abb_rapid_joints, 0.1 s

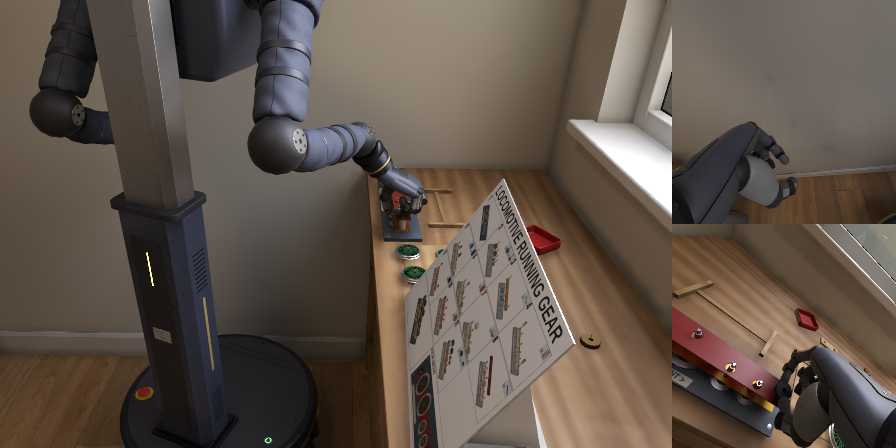R joints -48 12 13 123 -19 -63 77, 201 -421 814, 3 -1 -100, 38 -92 2, 7, tips 13 32 107, 23 63 109, 7 45 69, -10 42 62, -21 41 56. L joints -46 -8 11 114 -27 -39 50, 203 317 749, 0 0 -100, -70 -72 0, 10, tips 15 -29 124, 15 -64 126, 6 -44 74, -10 -40 66, -22 -39 59. Torso joints 822. Base. Camera -894 -719 1418, 80 34 -49, 40 -92 1
T_ROB_R: MoveAbsJ [-47.7,12.5,13.1,123.0,-19.4,-63.1,77.3], vmax, fine, tool0;
T_ROB_R: g_MoveTo 7.2;
T_ROB_R: Set_thumb [13.3,32.0,107.5];
T_ROB_R: Set_index [22.6,63.3,109.5];
T_ROB_R: Set_middle [6.6,45.2,69.4];
T_ROB_R: Set_ring [-9.9,41.7,62.2];
T_ROB_R: Set_little [-21.3,40.7,56.0];
T_ROB_L: MoveAbsJ [-45.6,-8.1,11.1,114.0,-26.9,-39.1,49.6], vmax, fine, tool0;
T_ROB_L: g_MoveTo 10.0;
T_ROB_L: Set_thumb [14.8,-29.0,124.1];
T_ROB_L: Set_index [15.0,-64.2,125.6];
T_ROB_L: Set_middle [6.0,-43.7,74.5];
T_ROB_L: Set_ring [-10.0,-40.3,66.0];
T_ROB_L: Set_little [-21.6,-38.8,59.5];
Set_torso [822.3];
Set_base [0.0,0.0,0.0];

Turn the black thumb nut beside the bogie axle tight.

T_ROB_R: MoveAbsJ [-47.6,12.5,13.1,122.8,-19.4,-63.1,77.3], vmax, fine, tool0;
T_ROB_R: g_MoveTo 0.0;
T_ROB_R: Set_thumb [20.3,38.0,103.5];
T_ROB_R: Set_index [19.1,54.5,105.4];
T_ROB_R: Set_middle [6.6,45.2,69.5];
T_ROB_R: Set_ring [-9.9,41.6,61.4];
T_ROB_R: Set_little [-20.9,40.8,56.1];
T_ROB_L: Set_thumb [14.8,-28.5,124.2];
T_ROB_L: Set_index [15.2,-63.9,124.7];
T_ROB_L: Set_middle [5.9,-43.7,73.7];
T_ROB_L: Set_ring [-10.0,-40.3,66.1];
T_ROB_L: Set_little [-21.3,-39.1,59.0];
